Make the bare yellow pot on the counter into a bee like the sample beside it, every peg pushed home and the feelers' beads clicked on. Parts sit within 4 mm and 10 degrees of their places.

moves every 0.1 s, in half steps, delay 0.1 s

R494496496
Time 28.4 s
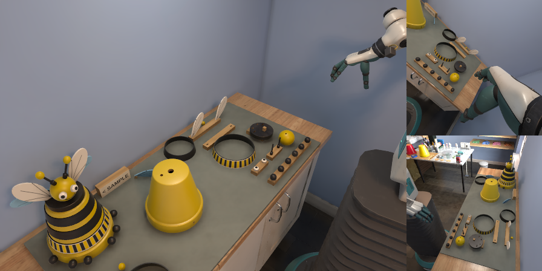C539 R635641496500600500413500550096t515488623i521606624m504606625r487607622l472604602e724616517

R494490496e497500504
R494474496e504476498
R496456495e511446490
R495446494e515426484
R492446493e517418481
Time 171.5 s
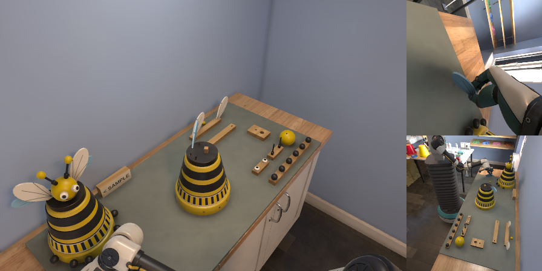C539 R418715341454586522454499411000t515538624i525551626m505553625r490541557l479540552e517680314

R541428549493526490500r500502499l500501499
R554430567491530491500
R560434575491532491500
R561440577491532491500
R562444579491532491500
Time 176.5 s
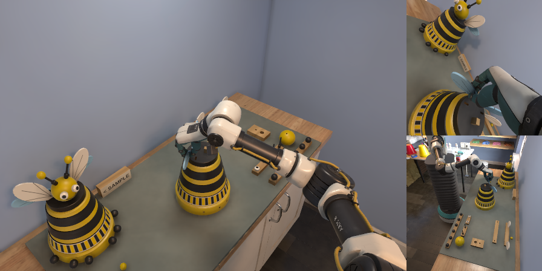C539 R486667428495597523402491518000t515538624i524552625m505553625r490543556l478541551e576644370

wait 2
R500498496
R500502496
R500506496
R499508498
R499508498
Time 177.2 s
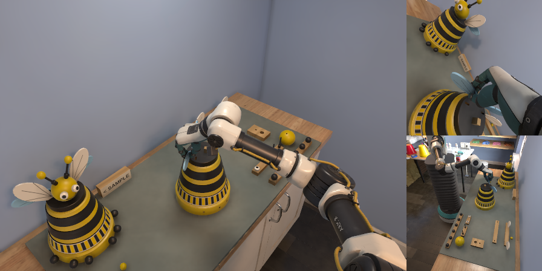C539 R486668427495597523402491518000t515538624i524552625m505553625r490543556l478541551e576644370

R500508496
R500506496
hold
hold
hold
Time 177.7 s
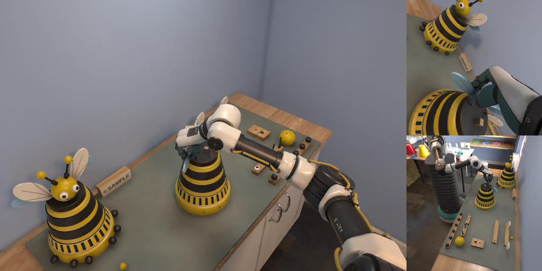C539 R486670427495597523402491518000t514538624i524552625m505553625r490543556l478541551e576645370

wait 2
Rt502510497i498494498m500496499
Rt501500500i500499500m500499500
Rt500498500i500502500m500502500
Rt500496500i500504500m500504500
Rt500494500i501513501m500508500r500499502l500499501
Rt501494500i500510500m501507500r500497503l501497503
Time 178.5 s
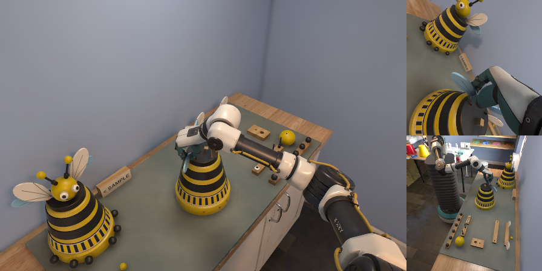C539 R486670427495597523402491518005t514535624i524554626m505555625r490543556l478541551e576645370

Rt501498500i500506499r500498506l501498505
Rr500499504
Rr500500503
Rr500500502l500501503
Rr500500502
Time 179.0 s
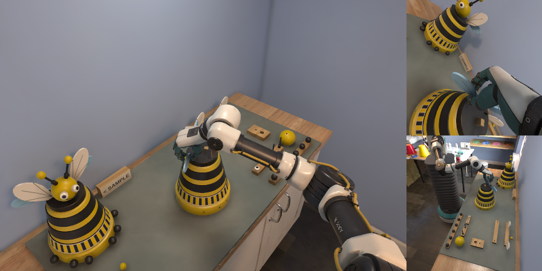C539 R486670427495597523402491518016t515531624i524563625m506562625r490540562l479539556e576645370

Rr500500502l500500503
R502488495r500500502
R502470490r500500502
R503456488r500500502
R503454488
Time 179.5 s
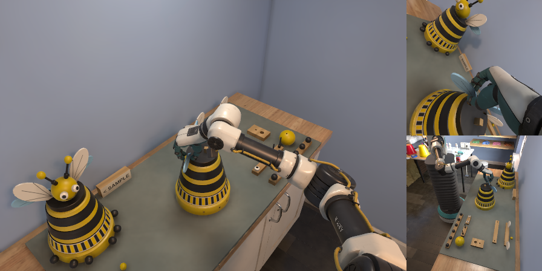C539 R486667427495597523402491518016t515531624i524563625m506562625r490540565l478539559e577642371

R501466488
hold
R500492496
hold
hold
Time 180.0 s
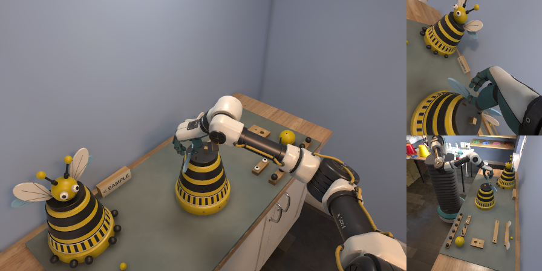C539 R486662425495597523402491518016t515531624i524563625m506562625r490540566l478539559e578639371

hold
R492482493496504502500
R482466486494508505500
R471456481486514509500
R466454479483518510500
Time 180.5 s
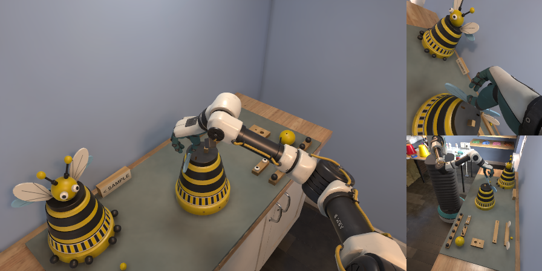C539 R484658424494598520403489522016t515531624i524563625m506562625r490540566l478539559e575641371

R464462480480518509500
R464472480482516509500
R467478482486512507500
R473480486491508504500
R487486491
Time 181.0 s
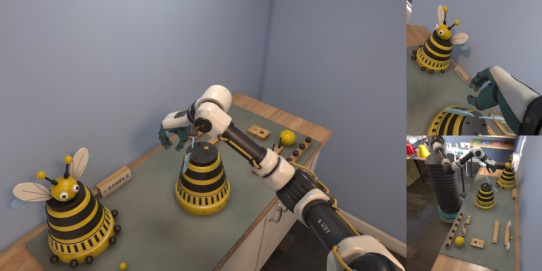C539 R474650419488599506408486537016t515531624i524563625m506562625r490540566l478539559e558648369

R497492495
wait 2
R501496497
hold
B499498500
B498496501
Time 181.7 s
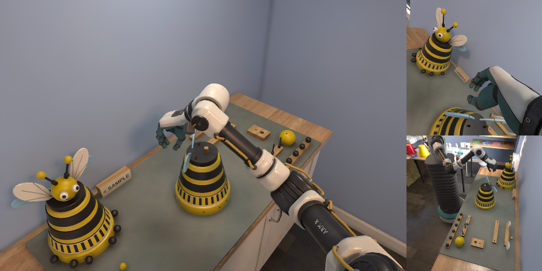C539 R474650419488599505408486538016t515531624i524563625m506562625r490540566l478539559e557649369

B497494502
B497492502
B496490502
B495487503
B494485504
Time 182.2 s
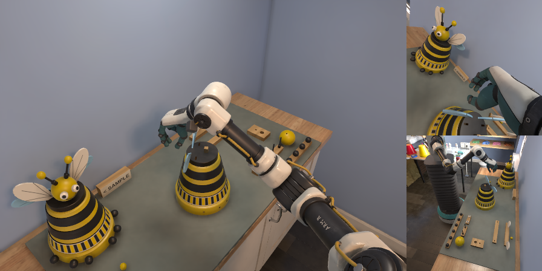C539 R476650421488599505408486537016t515531624i524563625m506562625r490540566l478539559e559649372

B493484504
B492482505
B492480505
B491479506
B490477506
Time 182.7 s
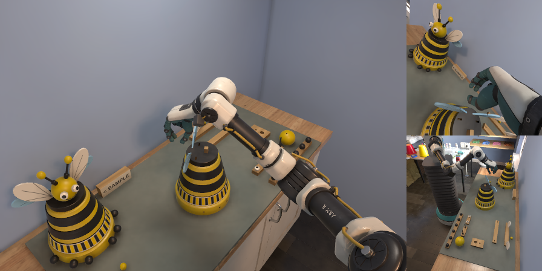C539 R480649428487599505407486535016t515531624i524563625m506562625r490540566l478539559e565649381

B490475506
B489473507
B488472507
B487470508
B487469508
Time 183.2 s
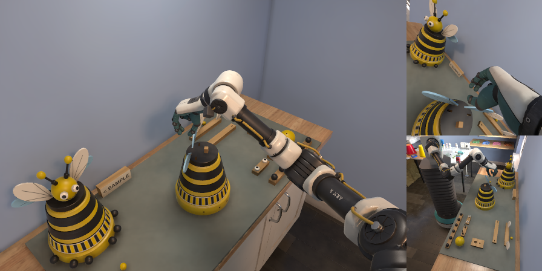C539 R486650437487599505407486533016t515531624i524563625m506562625r490540566l478539559e572649393

B487467508
B486466508
B486465509
B485463510
B484462510
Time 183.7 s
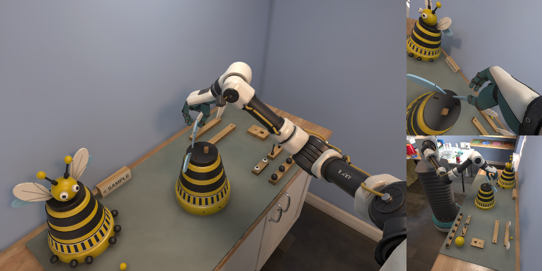C539 R493650450487599504406486530016t515531624i524563625m506562625r490540566l478539559e581649409

B484462510
B484462510
B484460510
B483459510
B483459510
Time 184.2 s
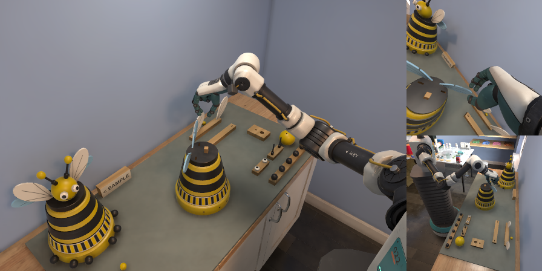C539 R500649463487599504405486526016t515531624i524563625m506562625r490540566l478539559e589649423

B483459511
B483459511
B483458510
B483458510
B482457511
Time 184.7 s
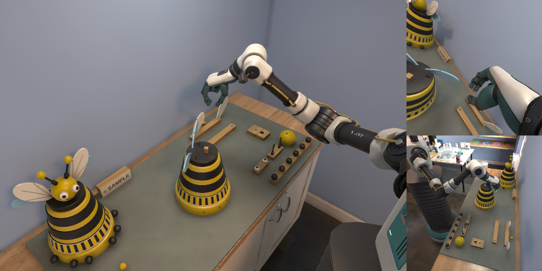C539 R509649481487599503403486522016t515531624i524563625m506562625r490540566l478539559e600649447

B482458511
B482457511
B483459511
B483458511
B483459510
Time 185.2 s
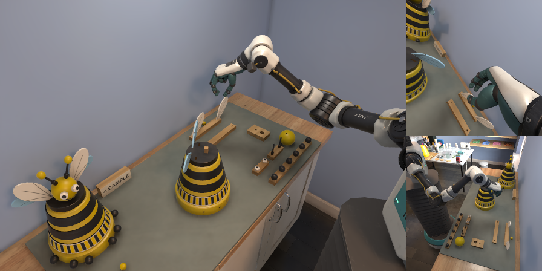C539 R517650497487599503403486518016t515531624i524563625m506562625r490540566l478539559e609649467

B484460510
B484461510
B484461510
B484462510
B485463510
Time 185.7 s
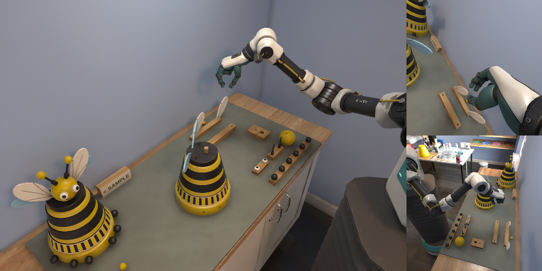C539 R522650512487599502402486515016t515531624i524563625m506562625r490540566l478539559e615649482

B485464509
B486465508
B486466509
B486467509
B487469508
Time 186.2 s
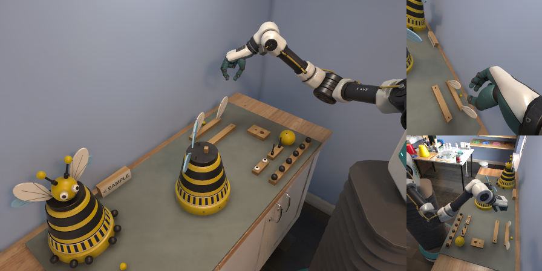C539 R528650526487599502402486511016t515531624i524563625m506562625r490540566l478539559e621649500

B488471507
B489472507
B489473507
B489475506
B490477506
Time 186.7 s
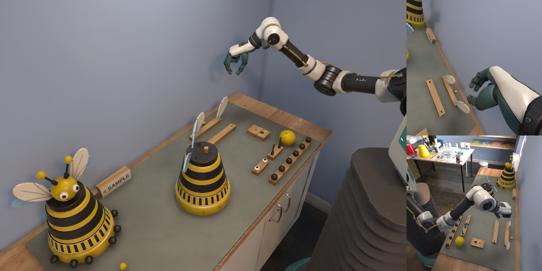C539 R531649538486599501401486509016t515531624i524563625m506562625r490540566l478539559e625649515

B491479506
B492481505
B493482504
B494484504
B494486504
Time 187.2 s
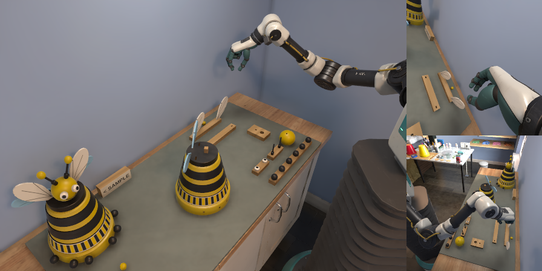C539 R534649547486599501401486506016t515531624i524563625m506562625r490540566l478539559e629649527

B495488503
B496490502
B497493502
B497494502
hold
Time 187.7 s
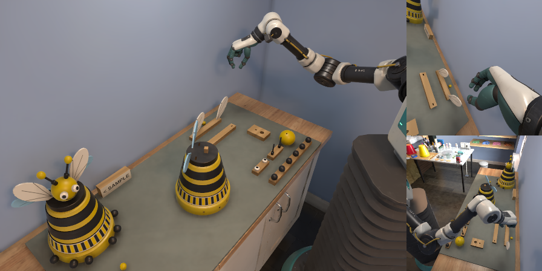C539 R535650551486599501401486505016t515531624i524563625m506562625r490540566l478539559e630649532

B499498500
hold
hold
hold
R501498497
R501508497e501510502
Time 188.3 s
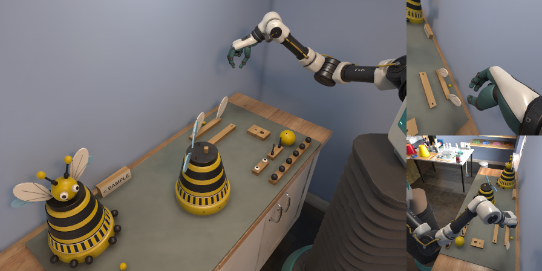C539 R536650552486599501401486505016t515531624i524563625m506562625r490540566l478539559e630649532

R501526497e502526504
R503544496e504542505
R501552497e507548506
R501550497e507546506
R501540497e504540505
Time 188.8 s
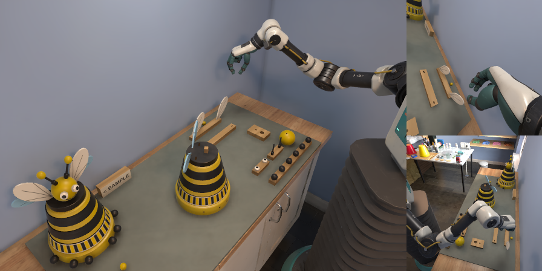C539 R535660552487599501401487505016t515531624i524563625m506562625r490540566l478539559e631659533

R503536496e503538505
R503534496e501538506
R504540498e503540507
R502538499e503540507
R501530497e502536508
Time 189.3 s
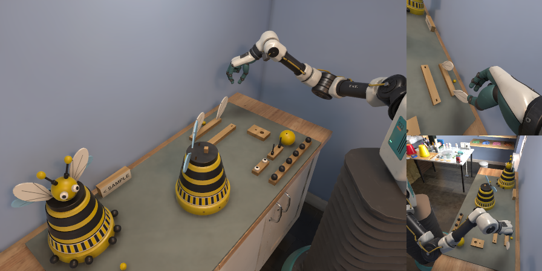C539 R535670552487599501401487505016t515531624i524563625m506562625r490540566l478539559e632667534

R503514496e499526507
R503500496e500510504
hold
hold
hold
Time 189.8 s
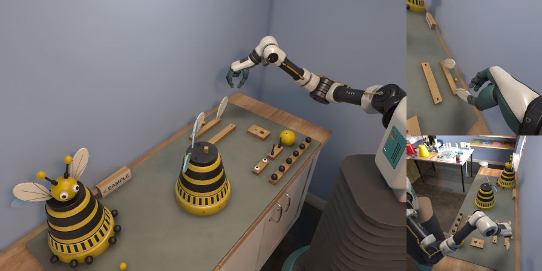C539 R535674552486599501401486505016t515531624i524563625m506562625r490540566l478539559e632673535

hold
hold
hold
hold
hold
R486502489496506502500t500497500i500502500m500503500
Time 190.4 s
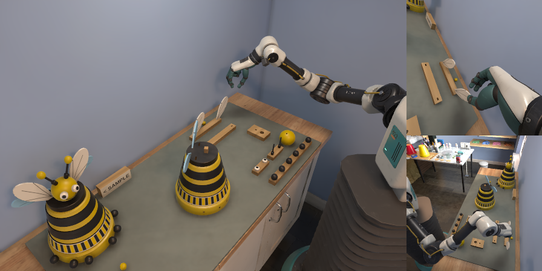C539 R535674552486599501401486505016t515531624i524563625m506562625r490540566l478539559e632673535

R466508481493514503500
R447514472488522503500
R439516469486526502500
R434518467485530501500m500501500
R434518467485532501500
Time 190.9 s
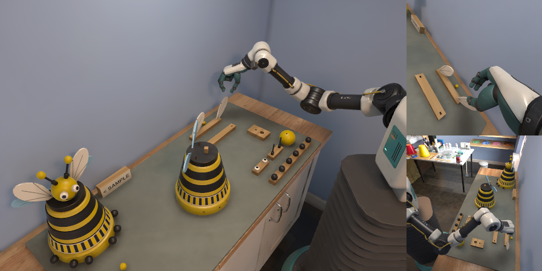C539 R524678547484599494404486522022t515528624i524565625m506565625r490540566l478539559e620679525

R434518467482532500500
R434518469482532500500
R434516467481532498500
R434512465483532497500
R443508465486530498500
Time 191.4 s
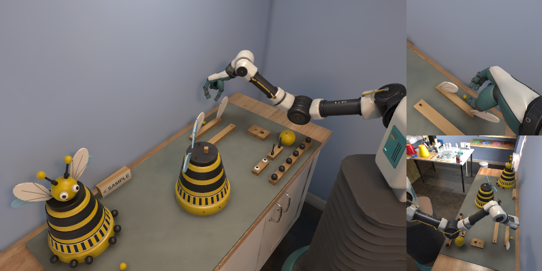C539 R505683538482597482415494553022t515528624i524565625m506566625r490540566l478539559e597678503

R455510466488526497500
R472516474490520498500
R484520481495512498500
R495514489498506501500
hold
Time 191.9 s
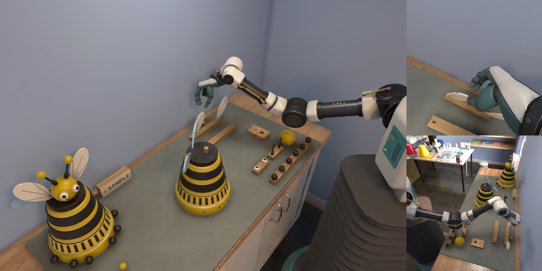C539 R497688532481595477424500565022t515528624i524565625m506566625r490540566l478539559e592675496

hold
hold
hold
hold
hold
R504496498
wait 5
R499512494
R496528491502500499500
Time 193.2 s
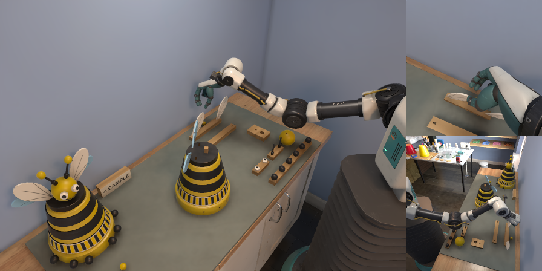C539 R497688532480595477424500565022t515528624i524565625m506566625r490540566l478539559e592675496

R492540488501500497500
R492540488
R495536489
R498530490
R498522492
